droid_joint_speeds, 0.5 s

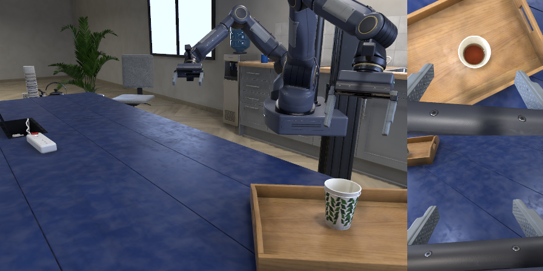R joints -16 51 3 85 60 49 63, 512 148 997, -3 91 -42, 100 3 0, 100. L joints 72 20 -42 79 48 55 113, 17 761 984, 21 38 -90, 88 -48 0, 110. Torso joints 497. Camera 261 1496 1172, 13 -95 -29, -99 -13 -1

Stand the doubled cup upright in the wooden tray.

done
